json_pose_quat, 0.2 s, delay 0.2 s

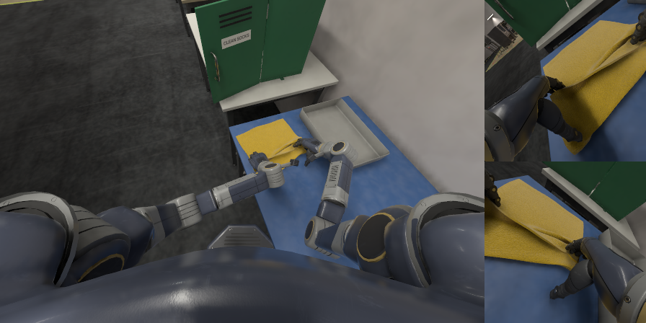R 502 -292 21, 2 10 -100, 94 33 5, 96, tips 15 -7 124, 20 105 124, 5 103 125, -12 103 121, -27 98 106. L 434 -94 20, 7 -7 -100, -94 -33 -4, 96, tips 16 14 122, 21 -101 125, 4 -103 125, -13 -105 121, -28 -100 105. Base. Head 0 62. Camera 97 -1 715, 47 0 -88, 0 -100 0
{"right": {"position": [0.502, -0.292, 0.021], "rotation": [0.021, -0.575, -0.816, -0.045], "gripper": 0.096, "thumb": [0.015, -0.007, 0.124], "index": [0.020, 0.105, 0.124], "middle": [0.005, 0.103, 0.125], "ring": [-0.012, 0.103, 0.121], "little": [-0.027, 0.098, 0.106]}, "left": {"position": [0.434, -0.094, 0.020], "rotation": [0.008, 0.815, -0.577, 0.049], "gripper": 0.096, "thumb": [0.016, 0.014, 0.122], "index": [0.021, -0.101, 0.125], "middle": [0.004, -0.103, 0.125], "ring": [-0.013, -0.105, 0.121], "little": [-0.028, -0.100, 0.105]}, "base": [0.000, 0.000, 0.000], "head": [0.001, 1.082]}

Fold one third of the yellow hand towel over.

{"right": {"position": [0.508, -0.290, 0.020], "rotation": [0.025, -0.579, -0.814, -0.042], "thumb": [0.015, -0.012, 0.123], "index": [0.021, 0.109, 0.122], "middle": [0.003, 0.112, 0.124], "ring": [-0.013, 0.109, 0.122], "little": [-0.028, 0.103, 0.103]}, "left": {"position": [0.439, -0.092, 0.018], "rotation": [0.008, 0.815, -0.577, 0.048], "thumb": [0.013, 0.016, 0.120], "index": [0.021, -0.106, 0.124], "middle": [0.004, -0.105, 0.125], "ring": [-0.013, -0.106, 0.121], "little": [-0.028, -0.104, 0.102]}, "head": [0.001, 1.080]}
